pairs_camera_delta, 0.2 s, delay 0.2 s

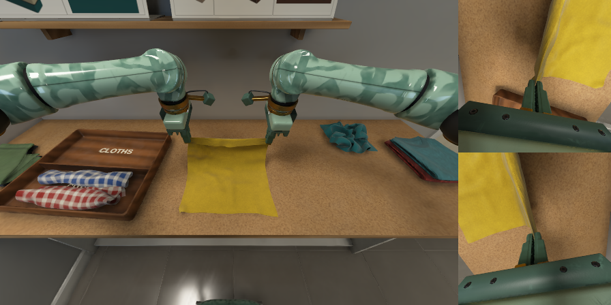R 128 -45 488, -1 57 82, 1 -82 57, 2. L -134 -48 490, 0 57 82, -1 82 -57, 2. Base. Head 0 46. Camera 1266, 0 -70 -72

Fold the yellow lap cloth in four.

R: position x=+1 y=-9 z=+47 rotation rx=+2.7 ry=+0.2 rz=+0.2 grip=+1 | L: position x=+1 y=-8 z=+47 rotation rx=+2.8 ry=+0.0 rz=+0.1 grip=+1 | base forward=+0 left=+0 turn_left=+0.0
